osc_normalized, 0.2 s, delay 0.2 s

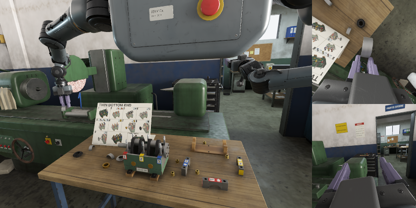R 535 -207 1333, 97 16 19, 14 -98 10, 80. L 329 775 1111, 0 0 -100, -46 89 0, 20. Base. Camera -452 -49 1370, 92 28 -28, 28 -96 -5

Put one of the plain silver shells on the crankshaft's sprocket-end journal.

[0.000, 0.000, 0.000, 0.000, 0.000, 0.000, -0.70, -0.013, -0.282, -0.050, -0.002, -0.004, -0.089, 1.00, 0.000, 0.000, 0.000]
